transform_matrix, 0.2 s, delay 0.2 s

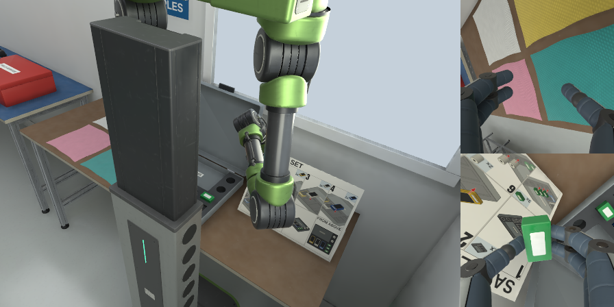R 332 -106 245, 16 5 -99, -72 69 -8, 26, tips 0 -21 144, 12 22 146, -12 22 146. L 246 549 185, 29 51 -81, -37 -72 -59, 60, tips 0 39 146, 12 -38 147, -12 -38 147. Base. Camera -558 -476 982, 70 40 -59, 55 -83 9
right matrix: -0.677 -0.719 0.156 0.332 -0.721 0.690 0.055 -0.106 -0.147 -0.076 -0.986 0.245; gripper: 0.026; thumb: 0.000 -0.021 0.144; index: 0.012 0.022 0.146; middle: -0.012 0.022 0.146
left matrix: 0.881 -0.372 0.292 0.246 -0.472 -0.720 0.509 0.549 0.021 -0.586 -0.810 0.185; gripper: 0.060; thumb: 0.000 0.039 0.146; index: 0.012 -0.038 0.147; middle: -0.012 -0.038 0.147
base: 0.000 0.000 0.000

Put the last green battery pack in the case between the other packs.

right matrix: -0.434 -0.899 0.052 0.266 -0.895 0.437 0.089 -0.030 -0.102 -0.008 -0.995 0.193; gripper: 0.011; thumb: 0.000 -0.001 0.135; index: 0.012 0.002 0.138; middle: -0.012 0.003 0.139
left thumb: 0.000 0.040 0.146; middle: -0.012 -0.039 0.147
